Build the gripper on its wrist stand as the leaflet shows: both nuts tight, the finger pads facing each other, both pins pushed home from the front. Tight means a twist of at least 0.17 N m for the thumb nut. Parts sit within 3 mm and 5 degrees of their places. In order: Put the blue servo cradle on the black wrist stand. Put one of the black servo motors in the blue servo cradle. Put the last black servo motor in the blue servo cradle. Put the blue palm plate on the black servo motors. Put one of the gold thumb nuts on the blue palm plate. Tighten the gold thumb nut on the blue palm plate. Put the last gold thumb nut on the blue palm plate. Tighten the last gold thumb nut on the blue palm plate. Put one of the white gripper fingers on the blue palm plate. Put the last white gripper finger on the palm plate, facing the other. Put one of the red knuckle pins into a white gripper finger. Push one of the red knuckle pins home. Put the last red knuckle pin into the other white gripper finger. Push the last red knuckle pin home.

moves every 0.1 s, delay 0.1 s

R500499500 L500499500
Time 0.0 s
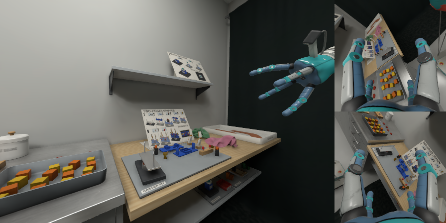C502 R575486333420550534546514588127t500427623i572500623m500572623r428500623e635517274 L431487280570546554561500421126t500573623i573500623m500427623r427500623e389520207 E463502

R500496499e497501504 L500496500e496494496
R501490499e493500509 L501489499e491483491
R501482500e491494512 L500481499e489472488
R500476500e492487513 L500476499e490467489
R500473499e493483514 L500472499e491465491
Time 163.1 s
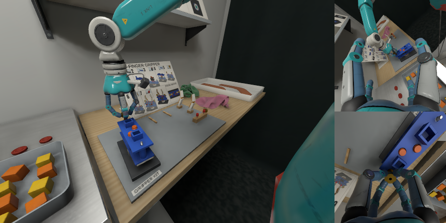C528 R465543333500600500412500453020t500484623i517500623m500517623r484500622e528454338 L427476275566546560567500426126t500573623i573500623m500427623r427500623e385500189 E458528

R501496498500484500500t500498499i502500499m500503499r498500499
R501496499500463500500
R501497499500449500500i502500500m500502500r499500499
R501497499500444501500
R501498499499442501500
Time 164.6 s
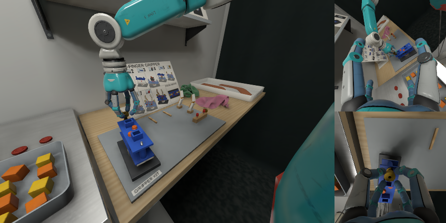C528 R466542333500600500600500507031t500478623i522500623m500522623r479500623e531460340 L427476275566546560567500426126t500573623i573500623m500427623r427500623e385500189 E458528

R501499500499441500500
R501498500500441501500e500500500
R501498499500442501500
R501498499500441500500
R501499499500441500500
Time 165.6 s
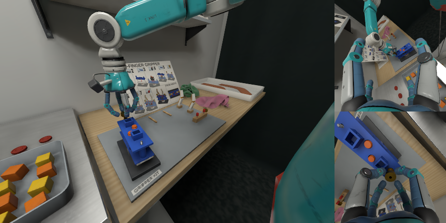C528 R465542333500600500433500574031t500478623i522500623m500522623r478500623e533464341 L427476275566546560567500426126t500573623i573500623m500427623r427500623e385500189 E458528

R500500499499444500500
R500499499500457501500t500505500m500495500r504500500
R501499499500480500500t500505500i494500500m500494500r506500500
Rt500505500i494500500m500494500r506500500
R501498500500500500500t500506500i499500500m500499500r506500500
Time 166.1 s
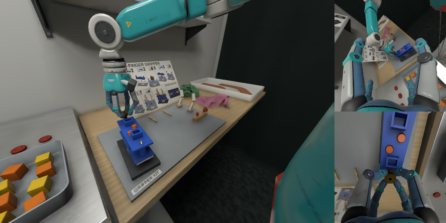C528 R465542333500600500400500503022t500483623i517500624m500518624r482500623e533465341 L427475275566546560567500426126t500573623i573500623m500427623r427500623e384499189 E458528

Rt500507496i488500494m500488494r511500494
R501499500500513500500t500515491i478500486m500478486r521500486
R500499499501535500500t500520486i470500478m500470479r528500479
R500498499501549500500i471500479m500471480r527500481
R501498500500553500500t500519488i472500481m500472481
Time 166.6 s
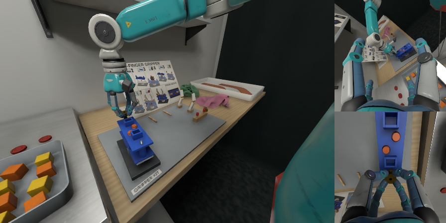C528 R466542333500600500404500527018t500486623i515500623m500516623r485500623e533465341 L427475275566546560567500426126t500573623i573500623m500427623r427500623e385499189 E458528

R501498500500555500500e498494499
R501497500501555499500r526500482
R501497500501554499500
R501498500500555500500
R501497500501555500500
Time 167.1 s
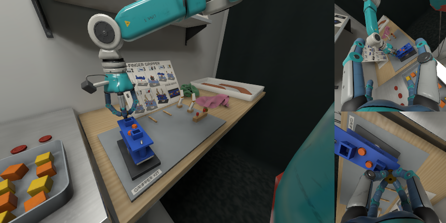C528 R465543333500600500472500596017t500486623i515500623m500516623r485500623e532463341 L427475275566546560567500426126t500573623i573500623m500427623r427500623e385499189 E458528

R502497500501554499500
R502498500500555500500
R502497500500555500500
R502497500501554499500
R502498499501554499500
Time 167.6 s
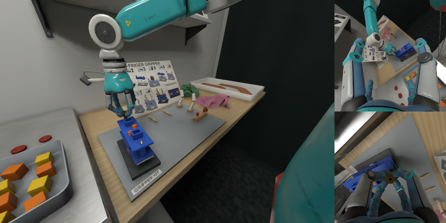C528 R465542333499600499569501572017t500486623i515500623m500516623r485500623e532462340 L427475275566546560567500426126t500573623i573500623m500427623r427500623e385499189 E458528

R502497499501555499500e499493499
R502497499500555499500
R502498499500554500500
R502497498501554500500
R502497498500554499500
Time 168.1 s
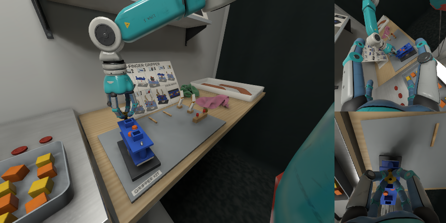C528 R465544333500600500598500478017t500486623i515500623m500516623r485500623e531461340 L427476275566546560567500426126t500573623i573500623m500427623r427500623e385500189 E458528

R502497498500555499500e496494498
R502497498500555499500
R501497498500554500500
R501497498501554500500
R501497498500555499500
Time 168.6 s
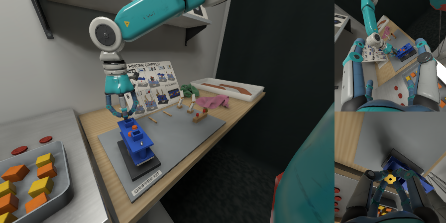C528 R465544333500600500531500405017t500486623i515500623m500516623r484500623e530459339 L427476275566546560567500426126t500573623i573500623m500427623r427500623e385500189 E458528

R501497498500555499500
R501497498500554500500e496491497
R501497498501554500500
R501497498501554499500
R500497498500542500500
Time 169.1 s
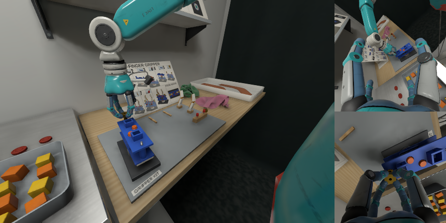C528 R466543333500600500434500425017t500486623i515500623m500516623r484500623e529455338 L427476275566546560567500426126t500573623i573500623m500427623r427500623e385500189 E458528

R500497498500520500500
hold
hold
R500497499500498501500t500515492i478500488m500478488r521500488
R500497499500496501500t500505498i492500497m500492497r508500497
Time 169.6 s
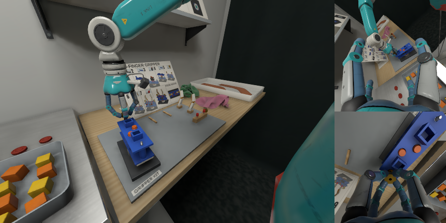C528 R466544333501600500411501455017t500486623i515500623m500516623r484500623e528454337 L427476275566546560567500426126t500573623i573500623m500427623r427500623e385500189 E458528

R500496499500495500500t500499500i501500500m500501500r499500500
R500495499500491500500t500498500i502500500m500502500r498500500
R500495499500474500500t500497499i503500499m500503499r497500499
R500495499500455500500t500497499i503500499m500504499r496500499
R501497500500446501500t500496499i505500499m500504500r495500500
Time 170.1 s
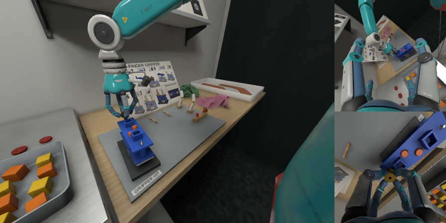C528 R465542333500600500423500437023t500482624i518500624m500518623r482500623e528454338 L427476275566546560567500426126t500573623i573500623m500427623r427500623e385500189 E458528

R501499500499443501500t500496500i504500500r497500500
R501499500499442500500t500497500
R501498499500442500500t500499500
R501499499500442501500
R501499499500442501500e501503501
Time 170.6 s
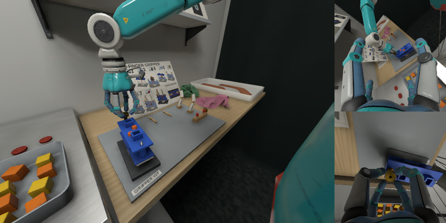C528 R465542333500600500518500402031t500477623i522500623m500522623r478500623e530458339 L427476275566546560567500426126t500573623i573500623m500427623r427500623e385500189 E458528

R501499500500442500500
R500498499500441500500
R500499499500442501500
R501499500499442501500
R501498500499443500500
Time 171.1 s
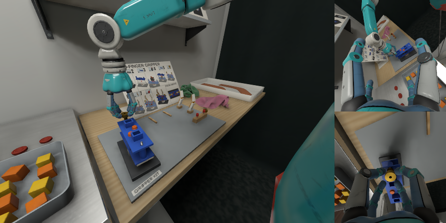C528 R465542333500600500596500473031t500477623i522500623m500522623r478500623e531461340 L427476275566546560567500426126t500573623i573500623m500427623r427500623e385500189 E458528

R501498499500442500500e500501500
R500498499500442501500
R500498499500442501500
R501499500500442501500
R501499500499442500500
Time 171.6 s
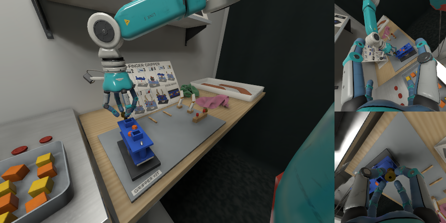C528 R465542333500600500568500573031t500477623i522500623m500522623r478500623e532462340 L427476275566546560567500426126t500573623i573500623m500427623r427500623e385500189 E458528

R501499499499442500500
R501499499500442500500e501499500
R501498499500442501500
R500498499500442501500
R501501500500443500500
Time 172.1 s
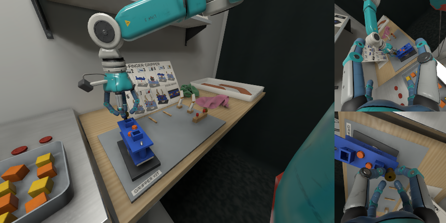C528 R465542333500600500465500594031t500477623i522500623m500522623r478500623e532464341 L427476275566546560567500426126t500573623i573500623m500427623r427500623e385500189 E458528

R501502500499445500500t500503500i496500500m500496500r503500500
R501502499499445500500t500504500i495500500m500495500r504500500
R500500499500449501500t500504500
R500498499500467501500t500504500i495500500m500495500r504500500
Rt500504500i495500500m500495500r504500500
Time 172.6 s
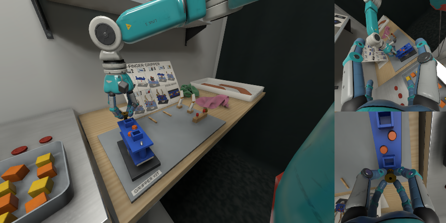C528 R465543333500600500402500517024t500481623i518500623m500518623r481500623e533466341 L427476275566546560567500426126t500573623i573500623m500427623r427500623e385500189 E458528

Rt500499500i499500500m500495500r504500500
Rt500503498i494500497m500494497r504500498
R501499500500503499500t500511494i483500491m500484491r515500492
R501499499500520499500t500516492i478500487m500479487r520500488e498496499
R501499499501539500500t500514493i479500488r519500489
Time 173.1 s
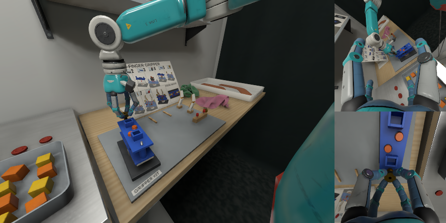C528 R465543333500600499400500509020t500482622i517500623m500516623r483500623e533467341 L427476275566546560567500426126t500573623i573500623m500427623r427500623e385500189 E458528

R501498499501547500500t500515492i477500486m500478486r521500488
R501498500500548500500t500513494i480500489m500480489r518500490
R501498499500549500500t500514493i479500488m500479487r519500489
R501498499501549500500t500513494i480500489m500481489r518500491
R501498499501548499500r518500490
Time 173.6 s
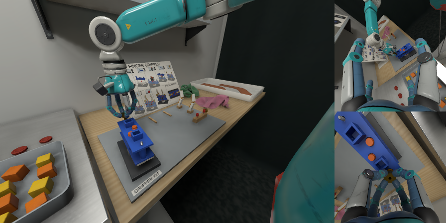C528 R465543333500600500441500580018t500484622i516500623m500515623r484500622e533465341 L427476275566546560567500426126t500573623i573500623m500427623r427500623e385500189 E458528

R501498499500548500500e497496499
R501499499500548500500
R501498499500548500500
R500498499501549500500
R500499499501549500500
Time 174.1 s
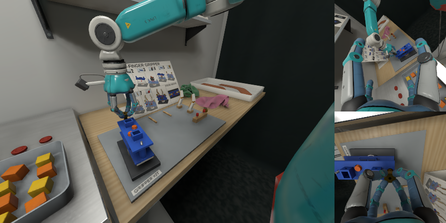C528 R465543333500600500527500596018t500484623i515500623m500515623r484500622e532464341 L427476275566546560567500426126t500573623i573500623m500427623r427500623e385500189 E458528

R500499499500549500500
R500499499500548500500
R500499499500548499500t500515492i478500487m500478487r521500488e498496499
R500499499500547499500t500516490i476500485m500475484r523500486
R500499499501538500500t500518489i473500483m500473482r526500484
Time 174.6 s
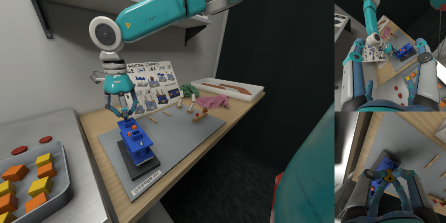C528 R465544333500600500593500536018t500484622i515500623m500515623r484500622e532463340 L427476275566546560567500426126t500573623i573500623m500427623r427500623e385500189 E458528

R500498499501528500500
R500498500500524500500r525500484
R500498500500523500500t500512494i480500489m500480488r518500490
R500498499500523500500t500513493m500479487r519500489
R500499499500522500500t500515492i477500486m500476485r522500487
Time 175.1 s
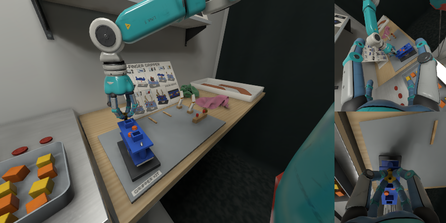C528 R465544333500600500598500480018t500484622i515500622m500515623r484500622e531462340 L427477275566546560567500426126t500573623i573500623m500427623r427500623e385500189 E458528

R500499500500523500500t500517490i474500484m500474483r524500485
R500498500500523500500t500518490i473500483m500473482r525500484e496495498
R500498500500523499500
R500498500500522499500
R500498500501516500500
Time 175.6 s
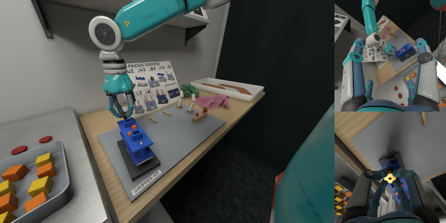C528 R465543333500600500580500440018t500484622i515500623m500515623r485500622e531460340 L427476275566546560567500426126t500573623i573500623m500427623r427500623e385500189 E458528

R500498500501511500500
R500499500500508500500
R500499500500508500500
R500498500500508500500
R500498500500508500500
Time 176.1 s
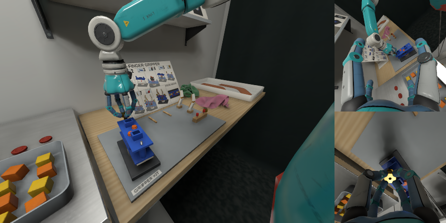C528 R465543333500600500565500424017t500484622i515500623m500515623r485500622e530459340 L427476275566546560567500426126t500573623i573500623m500427623r427500623e385500189 E458528

R500499500500508500500
R500498500500508500500
R500498500500508500500
R500499500500508500500
R500498500500508500500
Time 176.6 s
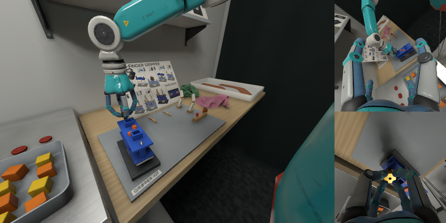C528 R465543333501600500554499416017t500484622i515500623m500515623r485500622e530459340 L427476275566546560567500426126t500573623i573500623m500427623r427500623e385500189 E458528

R500499499500498500500
hold
hold
hold
hold
R501499500500505500500t500518489i472500481m501472480r526500482
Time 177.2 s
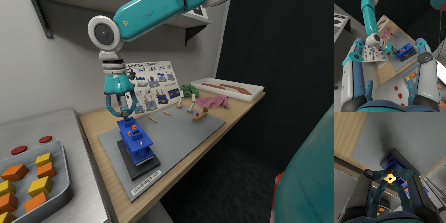C528 R465543333501600500553500415017t500484622i515500623m500515623r485500622e530459339 L427476275566546560567500426126t500573623i573500623m500427623r427500623e385500189 E458528

R501499500500509500500t500519488i471500480m501471479r527500481
R500499500500507500500
hold
hold
Rt500515492i477500486m501476485r521500487
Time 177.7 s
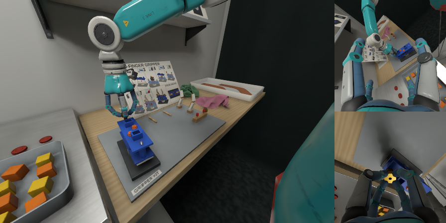C528 R465543333501600500545500411017t500485622i515500623m500515623r485500622e530459340 L427476275566546560567500426126t500573623i573500623m500427623r427500623e385500189 E458528

Rt500505497i491500496m500491496r508500496
Rt500499500i501500500m500501500r499500500
Rt500498500i502500500m500502500r498500500
R501499499t500497500i503500500m500503500r497500500
R501499499t500496500i504500500m500503500r496500500
Rt500494501i507500500m500507500r494500501
Rt500496501i506500500m500506500
